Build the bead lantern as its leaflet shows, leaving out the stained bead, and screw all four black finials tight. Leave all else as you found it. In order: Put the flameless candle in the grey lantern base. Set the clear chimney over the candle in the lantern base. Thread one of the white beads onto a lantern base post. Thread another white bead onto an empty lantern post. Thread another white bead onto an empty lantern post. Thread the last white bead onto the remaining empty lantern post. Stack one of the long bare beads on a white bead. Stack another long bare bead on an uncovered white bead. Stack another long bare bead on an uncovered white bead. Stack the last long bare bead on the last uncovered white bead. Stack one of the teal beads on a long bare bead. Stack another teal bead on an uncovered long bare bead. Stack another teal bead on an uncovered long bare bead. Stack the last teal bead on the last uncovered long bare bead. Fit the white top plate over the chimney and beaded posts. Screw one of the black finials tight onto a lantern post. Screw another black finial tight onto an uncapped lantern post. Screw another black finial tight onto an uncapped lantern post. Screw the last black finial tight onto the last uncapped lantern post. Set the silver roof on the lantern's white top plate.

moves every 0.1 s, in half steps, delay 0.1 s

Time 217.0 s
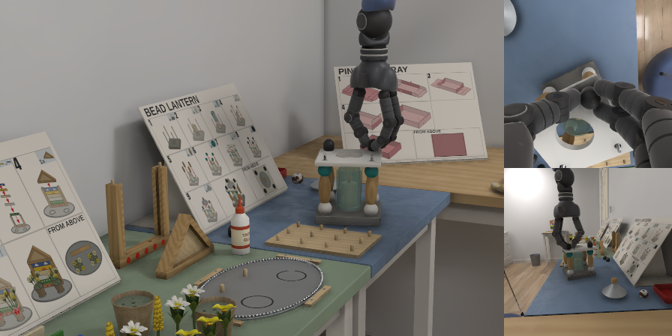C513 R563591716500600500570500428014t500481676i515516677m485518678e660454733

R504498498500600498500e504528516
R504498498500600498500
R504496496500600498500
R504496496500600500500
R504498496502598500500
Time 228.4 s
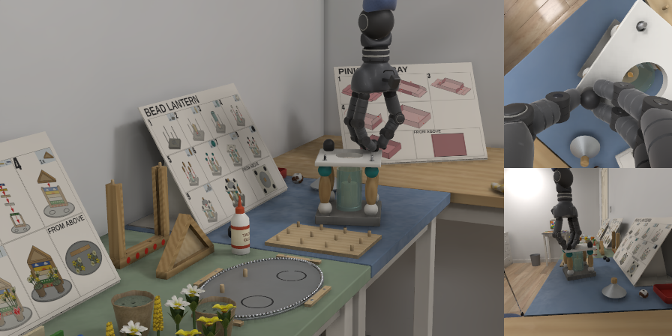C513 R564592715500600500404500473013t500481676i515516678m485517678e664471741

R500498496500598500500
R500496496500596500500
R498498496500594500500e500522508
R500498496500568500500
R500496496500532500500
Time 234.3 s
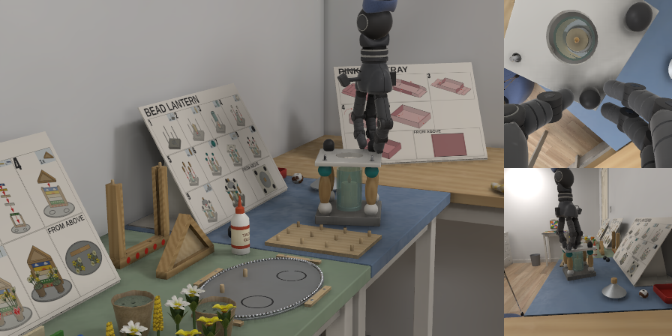C513 R564592715501600500475500597033t500472677i515527678m485527678e649435719

Rt500505500i500495500
Rt500505500i500495500m500494500
Rt500505500i500495500m500494500
Rt500505500i500495500m500494500
Rt500499500i500495500m500499500
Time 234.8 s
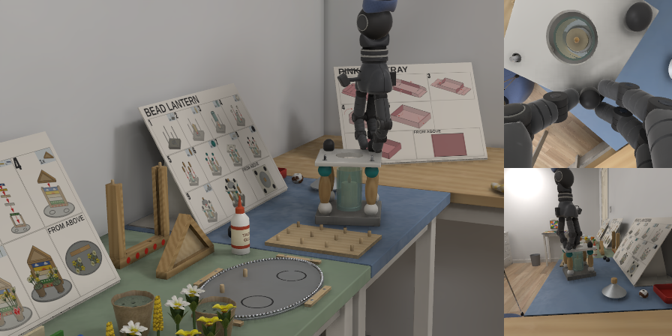C513 R564592715501600500475500597019t500479677i515520678m485519679e649435719

Rt500499500i500498500
Rt500510496i500494497m500491496
Rt500521492i500487495m500484494
Rt500521491i500487494m500484493
R500496498500518502500m500484494
R500496500500556502500i500488495
R498496500500588500500t500520491i500487495e508526520
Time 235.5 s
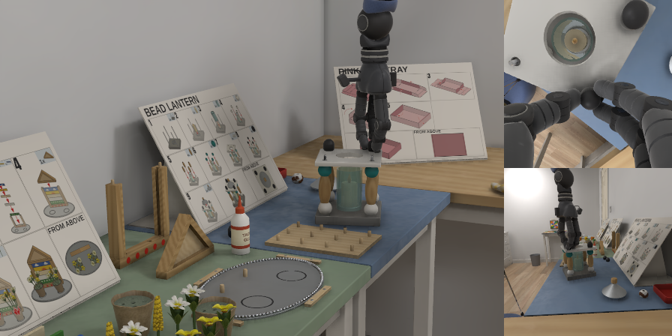C513 R564592715500600500492500600013t500481676i515516677m485517678e651436721

R498496500502600500500t500522490i500486494m500481493
R498496500502600500500t500525488i500484493m500479491
R500496500500600500500t500526488i500483493m500478491
R500496502500600500500
R500496502502600500500
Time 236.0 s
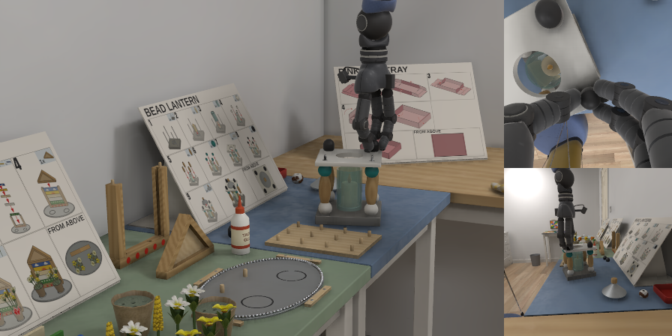C513 R563592715500600500568500574012t500481676i515516677m485517678e653442725

R500496502502602500500
R502496502500602500500
R502496500500600500500e508530520
R502496500502600498500
R504496500502600498500
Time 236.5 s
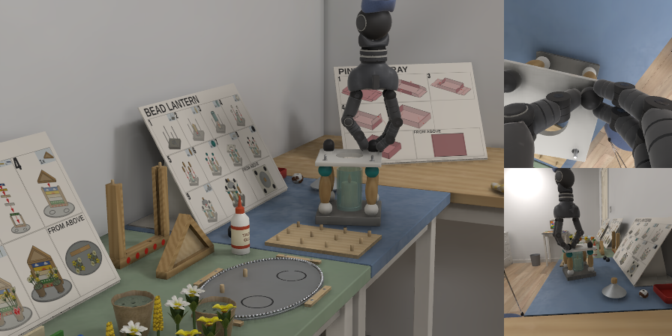C513 R563592716500600500600500491012t500482676i515516677m485517678e657450730

R504498500500600500500
R504500500500600500500
R506502498500598500500
R504502498502598498500e504530516
R504504498502592498500
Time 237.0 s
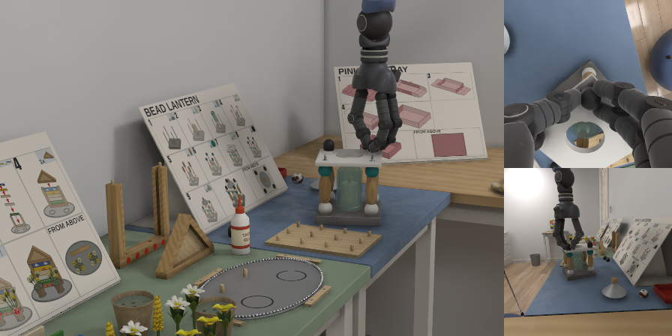C513 R564592716500600500546500411012t500482676i515515677m485517678e661459736

R504504496500582498500
R504502496500574500500
R504502496500572500500
R504502496500570500500
R504502494500572500500e500520508
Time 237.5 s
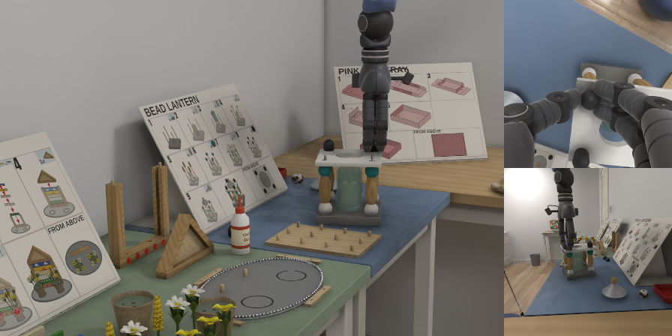C513 R564592716500600499484499401012t500482676i515515677m485517678e663464738

R502502494502572498500
R500502496502572498500i500486494
R500500496500554500500i500488495m500476490
R498498498500526500500i500491496m500477491
Rt500526487m500475489
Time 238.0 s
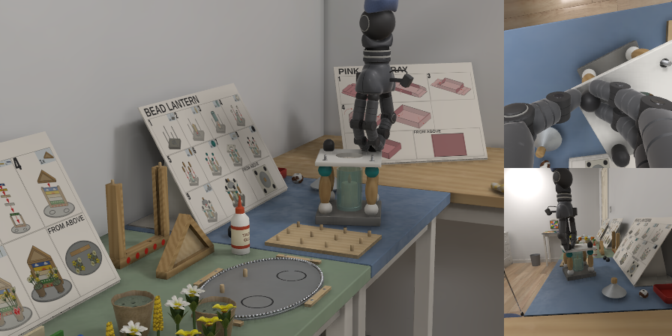C513 R565592716499600500435499424010t500482676i515510676m485519678e664468740

hold
hold
R500502498500534500500
R500504496500566500500
R498502496500580500500e498522508
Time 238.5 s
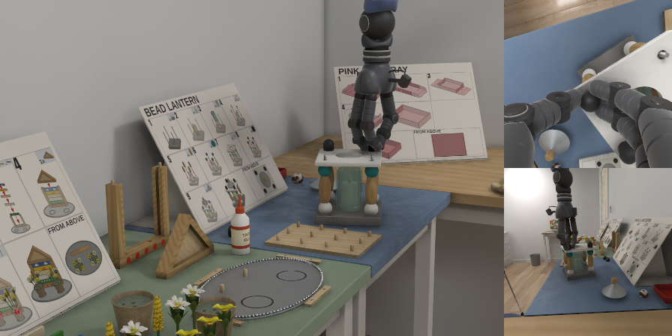C513 R565592715500600500423500436010t500482676i515510676m485519678e664468740

R498502498500574498500e488484494
R498500500500548498500t500525488i500494497m500476491e488470488
R498498500
R498496500i500499499
hold
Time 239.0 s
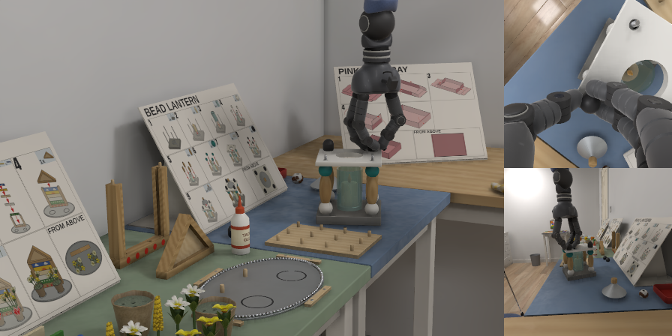C513 R565592715500600500404500473008t500482676i515506675m485520678e663466739

R500498500500502500500
hold
hold
R498500498500526498500
R498502498500552498500
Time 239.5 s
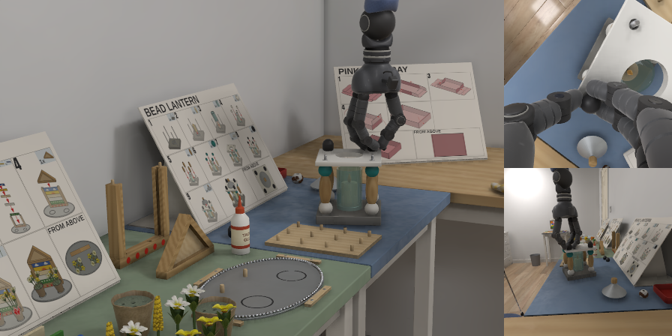C513 R565592715500600500403500475009t500483676i515507675m485521678e663466739

R498504498500562500500
R498502498500560500500i500501501m500474490e500518508
R500500498498538498500
R500498500t500525488i500504502m500472489
R500498500500504498500
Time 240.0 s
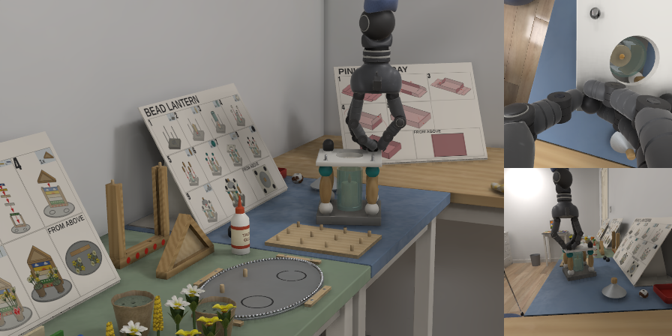C513 R564592715499600500402500518007t500483676i515504674m485521678e664469740

Rt500525487i500505502m500469487
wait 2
Rt500513495i500502501m500484495
Rt500501500i500499500m500499500
Rt500499500i500501500m500501500
Rt500498500i500503500m500503500
Rt500497499i500505500m500504500
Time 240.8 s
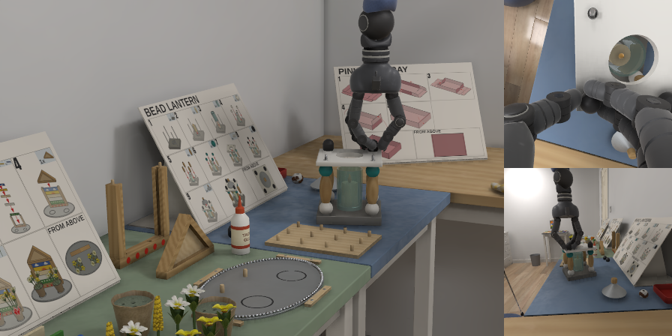C513 R564592715500600500402500519010t500481676i515504674m485523679e663469740

Rt500493500i500516502m500507500
Rt500492500i500521504m500507500
Rt500495501i500523505m500507500
Ri500512503
Ri500503501
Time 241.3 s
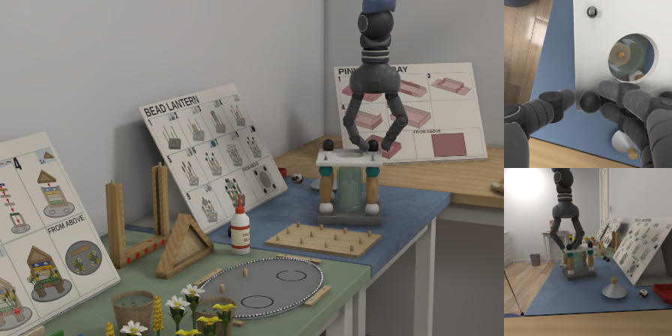C513 R564592715500600500402500519030t500473676i515523677m485528678e663469740

R502484498i500498500
R502462498
R492448492500492500500m500497500e500462484
R476452484500478500500m500495500e476442474
R458468475500462500500m500495500e450442471
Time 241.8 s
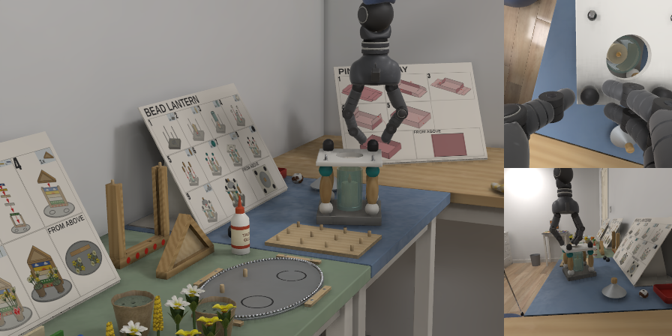C513 R564586715500600500401500517033t500473677i515526678m485531678e664465738

R444488469500450500500e434462479
R438500467500444500500e428480483
R433506465498440502500e424486483
R433510465498440502500
R431510463500438502500
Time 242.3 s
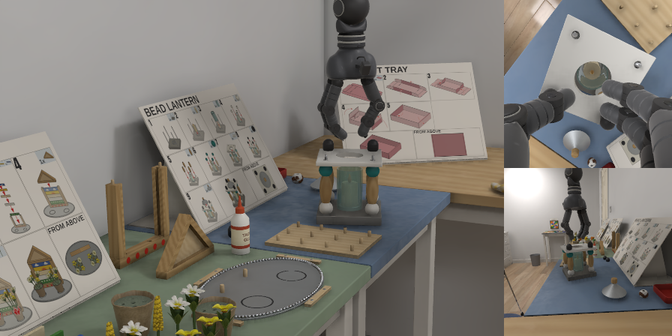C513 R547584706501600500406501467030t500473677i515526678m485526678e641452730

R427514461500436502500
R425518457498432502500
R419522457498428502500
R415524457498424504500e405502463
R415526455498424504500e405506459
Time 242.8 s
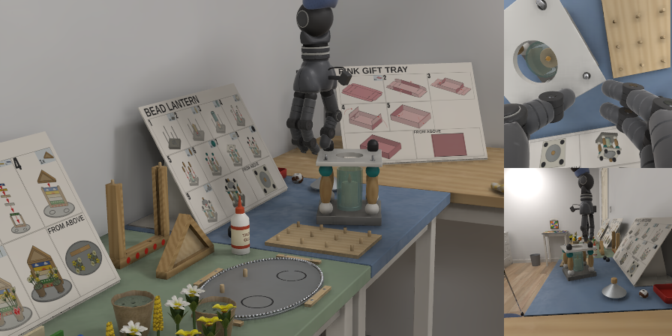C513 R528589697502600500437501422030t500473677i515526678m485526678e620447720

R417528455498424504500e403506451
R415530455500424502500e401506445
R415534457500424504500e409528461
R415540457498424504500e416550475
R417544459498426504500e416556473
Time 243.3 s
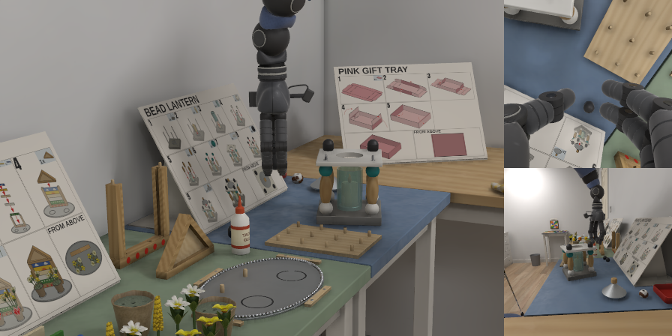C513 R505598685501600500502500400030t500473677i515526678m485526678e594448707

R419550459500428502500e416560471
R429554463500436502500
R452554475500456504500
R472540484500474504500
R492518496
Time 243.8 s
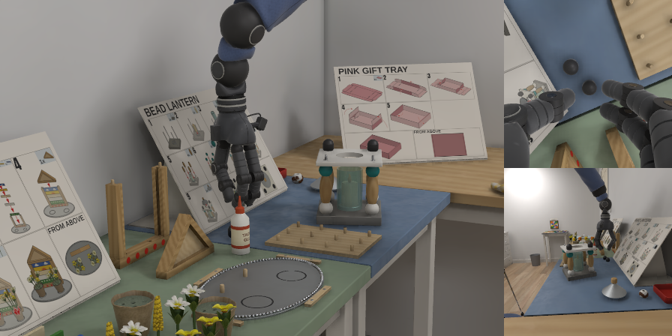C513 R486613675502600500558499418030t500473677i515526678m485526678e573460697

R500502500
hold
R502496498500500502500
R502502498
R504516498
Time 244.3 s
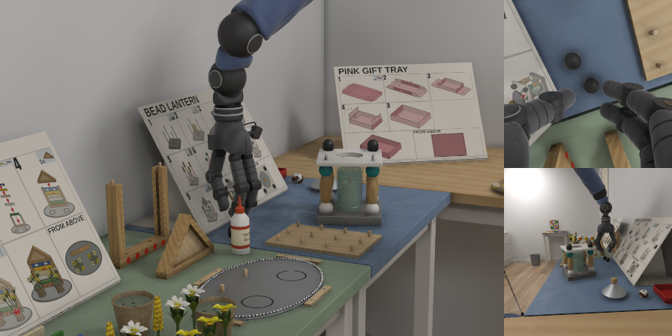C513 R484616674500600500562500421030t500473677i515526678m485526678e571462696

R506532496
R506540496
R504540496
R502530498
R502520498
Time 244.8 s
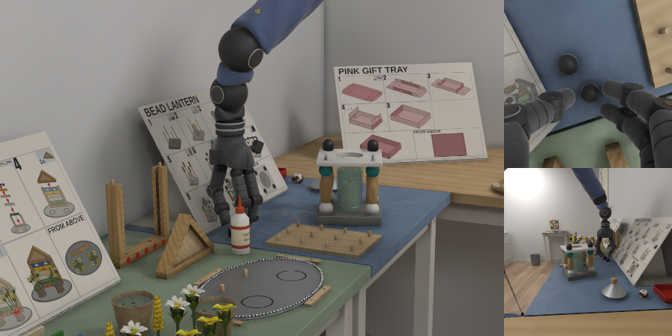C513 R485625674500600500561500421030t500473677i515526678m485526678e568467696

R502508498
hold
hold
Rt500505500i500496500m500495500
hold
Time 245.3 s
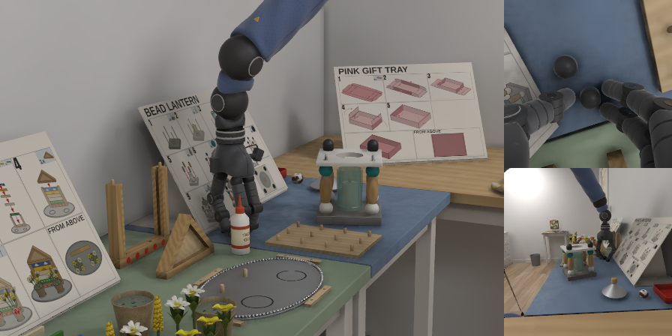C513 R485628674500600500561500421029t500474677i515525678m485525678e567468696

Rt500505500i500496500m500495500
Rt500505500i500496500m500495500
Rt500505500i500496500m500495500
Rt500505500i500496500m500495500
Rt500502499i500499500m500499499
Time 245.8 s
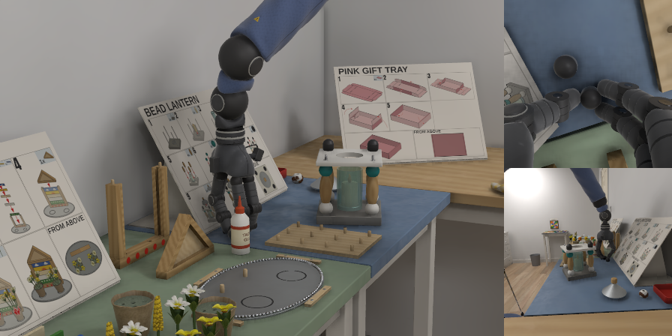C513 R485627674500600500561500421017t500480677i515520678m485519679e567468696

Rt500507497i500496498m500495498
Rt500512494i500492496m500491496
Rt500515494i500489496m500489496
R504490500500498500500
R508468502500490500500t500513495
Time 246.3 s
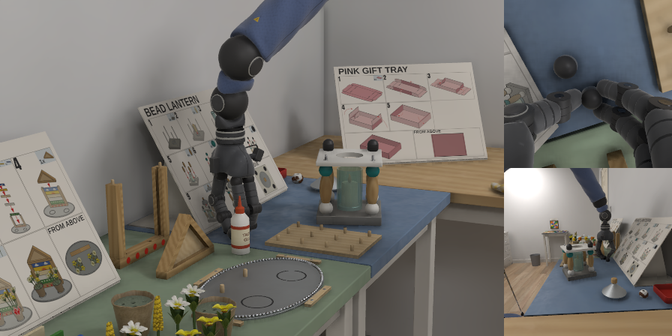C513 R485627674500600500562500421013t500483676i515520677m485518677e567468696

R516446504500476500500e524480514
R532434510500452500500i500489496e542478529
R546436517500434500500e548468527
R550442517500426500500e550474531
R548446515500424500500e548476529
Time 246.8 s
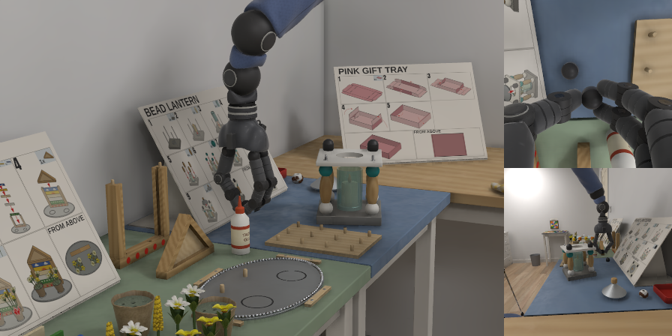C513 R493613678499600500590500457013t500483676i515519677m485518677e580459703

R548452517500424498500e542468515
R548452517502424498500e542468513
R548454517502424500500e548484525
R550456517500424500500e550482523
R550458519500424498500e544470509
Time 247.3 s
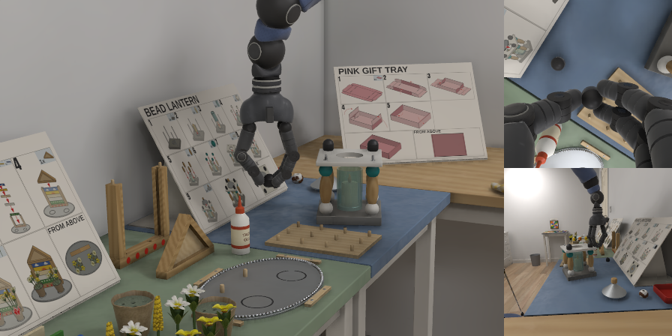C513 R505602682499600500598501519013t500483676i515519677m485518677e592452708

R548456517500422498500
R548458515500422498500
R550460517502424500500
R550460517500424500500e546470503
R550460517500424498500e552494525
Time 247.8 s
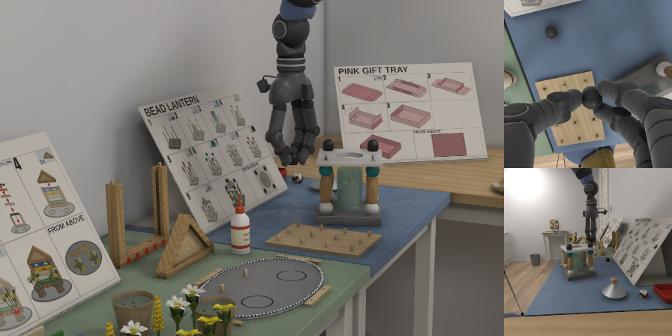C513 R519591688499600500556501583013t500483676i515520677m485517677e609440710

R550464517500424498500e550496523
R548466519500424498500e546482507
R548466517502424500500
R546468513502428500500
R538478511500442498500
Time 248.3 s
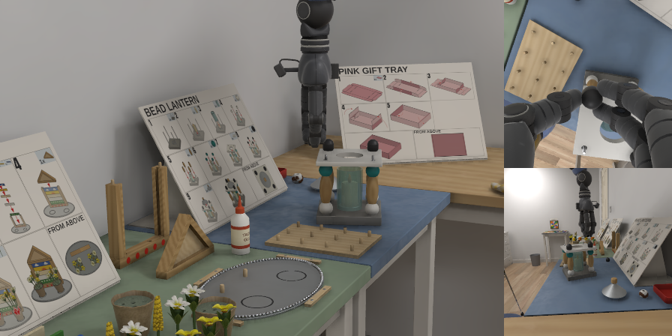C513 R530583693499600500497500600013t500483676i515520677m485517677e621436712

R528488510500458498500
R514496504500478498500
R506496500
hold
hold
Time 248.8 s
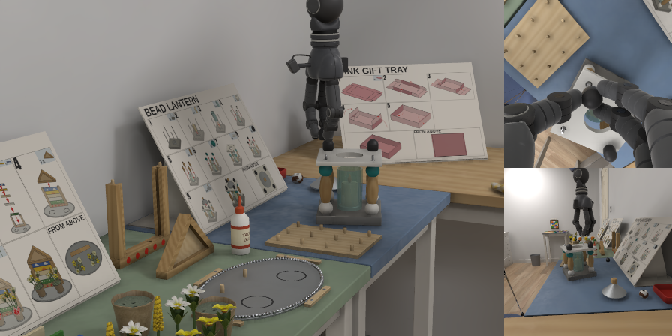C513 R535581695500600500471500596013t500483676i515520677m485517677e626432711

R504510496
R506524494
R506530494
R504524496
R502520496
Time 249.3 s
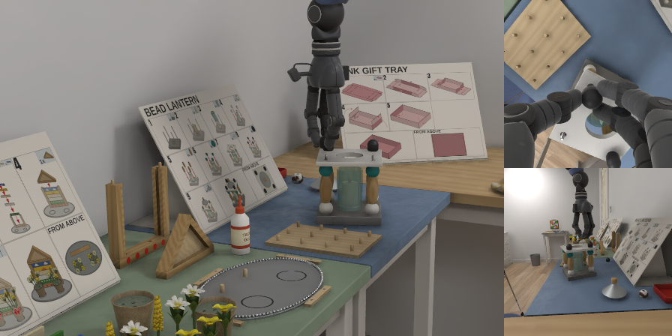C513 R535587694501600500472500596013t500483676i515520677m485517677e624434712

R502518496
R502516498
R502514498500506502500
R500508498500542502500t500512496i500488496
R498502498500580500500
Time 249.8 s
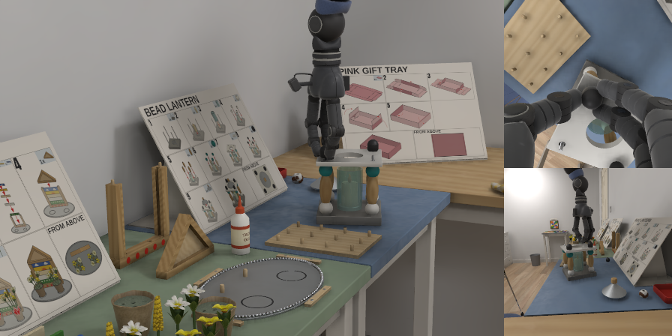C513 R536592694500600500477500597013t500483676i515519677m485517677e622437713

R496496500502598500500
R496498500502600500500
R496498500500602500500
R496496502500604500500
R496496502502604500500
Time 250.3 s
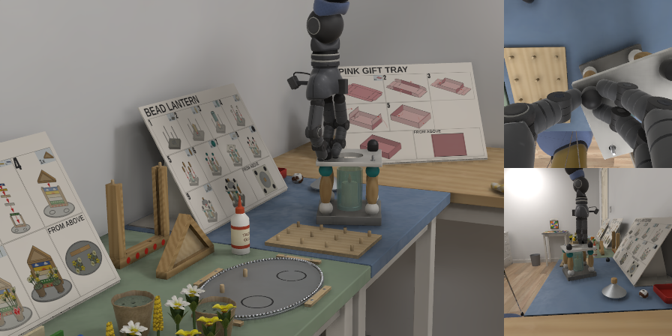C513 R535592694500600500568500574013t500482676i515519677m485517677e624445721

R498498502502602500500
R500496502500602500500
R500496504500602500500
R502498504500604500500
R502496504502602500500
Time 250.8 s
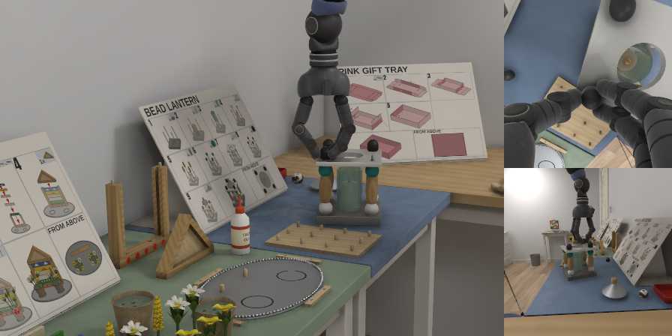C513 R534592695500600499600500499013t500482676i515519677m485517677e626452725

R504496504502602500500
R504498502500602498500
R506496502500602498500
R508496500500602500500
R508496500500600500500
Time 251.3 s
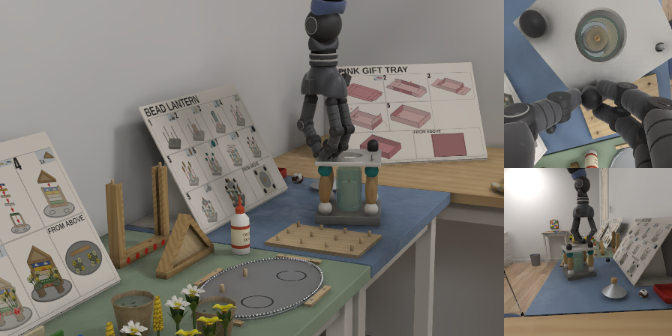C513 R534592696500600500559500419013t500482676i515519677m485517677e628458730

R510496500500598498500
R508496498500598498500
R508498496502598500500e502532516
R508496498502598500500
R508496496500598500500
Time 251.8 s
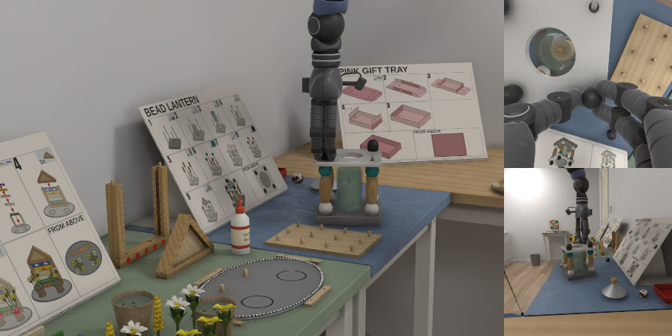C513 R535592696499600500464500407013t500482676i515519677m485517677e630466735

R508496496500596498500
R506496494500598498500
R506496494500596500500
R506496494500598500500
R504496492500598500500
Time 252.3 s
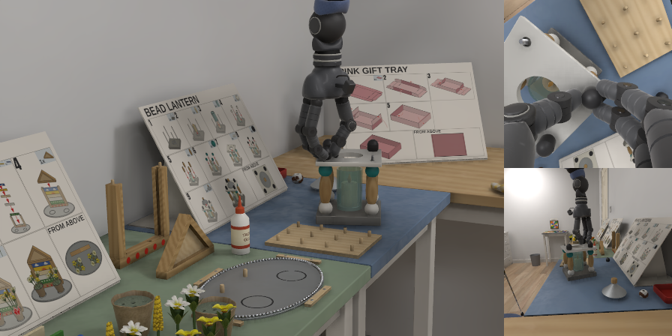C513 R536592696500600500408500461013t500483676i515519677m485517677e631470736

R502496492500598500500e498524508
R502496492500596500500
R502496492500596500500
R500496494500576500500
R500496494500538500500
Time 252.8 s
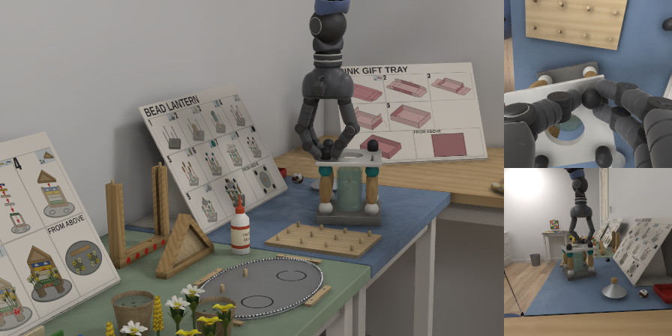C513 R536592695500600500411500546013t500483676i515519677m485517677e631474738

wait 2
Rt500510496i500491497m500494498
Rt500503499i500497499m500498499
Rt500499500i500501500m500501500
Rt500498500i500502500m500502500
Rt500497500i500503500m500503500
R502496498t500496500i500504500m500504500
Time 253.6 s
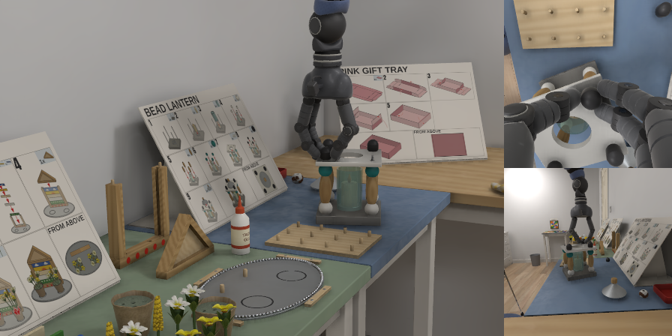C513 R536592694500600500416500554017t500480677i515520678m485519678e630474738

Rt500486500i500512500m500513500
R502496498500500500500t500488500i500510500m500514500
Ri500507500m500509500
Rm500503500
R502496498500494500500m500499500
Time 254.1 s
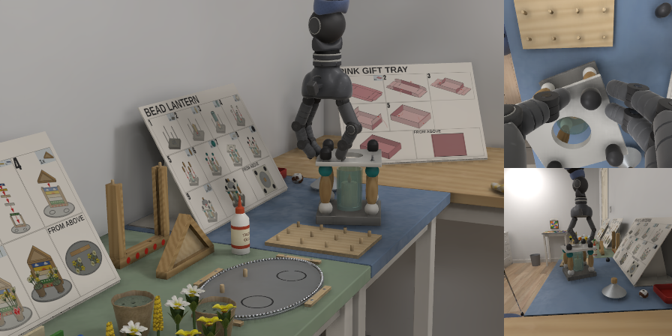C513 R536592694500600500416500554042t500467677i515531678m485533678e630474738

R502490498500460500500e500468488
R500484500500424500500e498456482
R500484500500408502500e502484494
R502492500500408500500e504506504
R502498502500408500500
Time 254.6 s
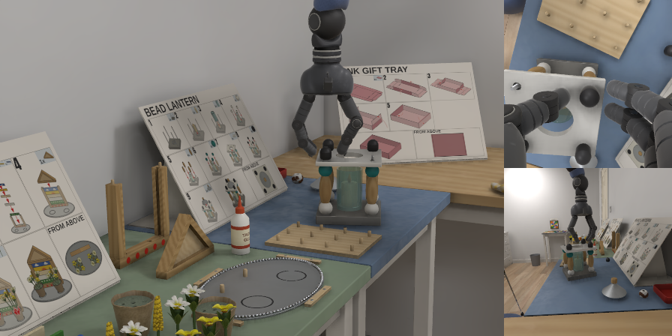C513 R536590695500600500400500503042t500467677i515531678m485532678e630468735

R502498502500406500500
R502496500500404500500
R502496500500402500500
R500496498500404502500
R502496500500404500500
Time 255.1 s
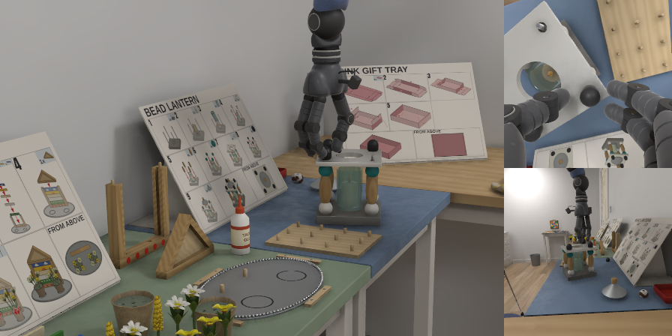C513 R536590695500600500434500425042t500467677i515531678m485532678e630465734

R502496500500404500500
R500496500500404500500
R500498500500402502500
R498496498500400502500
R500496498500400500500
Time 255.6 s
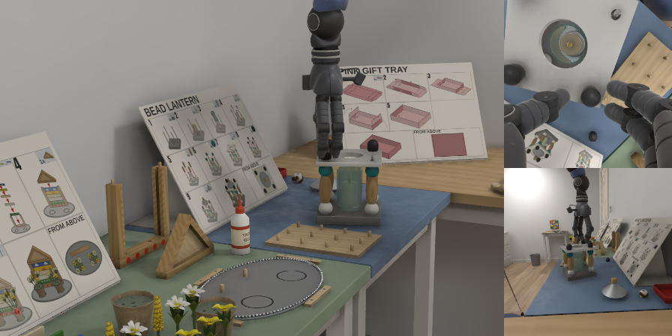C513 R535590696500600500517500401042t500467677i515531678m485532678e629459730

R500496498500400500500
R500496498500398500500
R500496498500400502500
R500496498500400502500
R502496496500400500500
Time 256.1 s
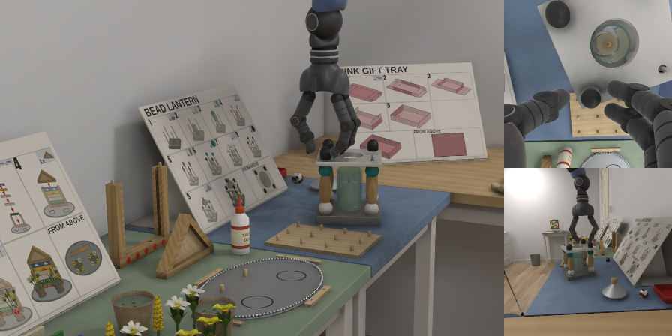C513 R535590696500600500589500454042t500467677i515531678m485532678e627451726

R502496494500398500500
R500496494500398500500
R502496496500400502500
R502498496498400502500
R504496496498400500500
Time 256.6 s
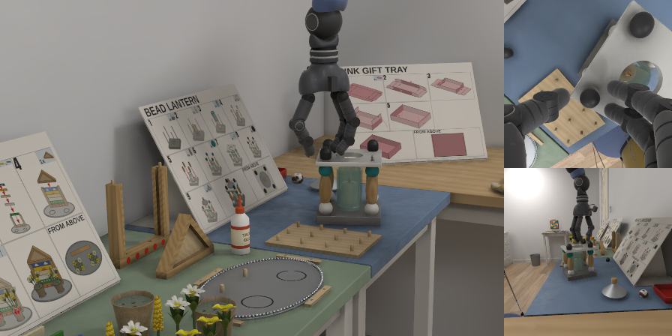C513 R534590695500600500590500544042t500467677i515531678m485532678e624444720

R504496496500400500500
R502496496500400502500
R504496496500400502500
R504496498500400500500
R504500498500400500500
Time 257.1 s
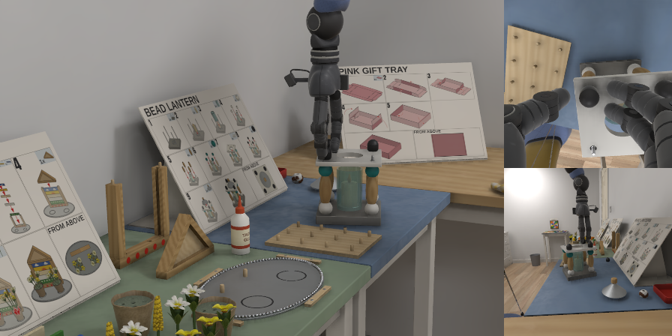C513 R535590695500600500519500598042t500467677i515531678m485532678e622436713

R504504496500400500500
R504504498500426500500
R502500498500464500500
hold
hold
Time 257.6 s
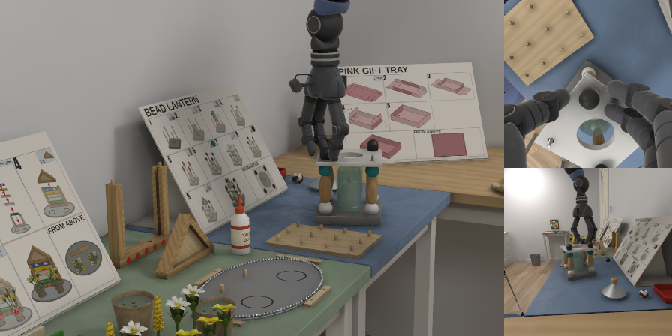C513 R535591694501600500458500591042t500467677i515531678m485532678e618431707

Rt500501499
Rt500506499i500496500m500496500
Rt500505500
Rm500496500
Rt500504500i500496500m500496500
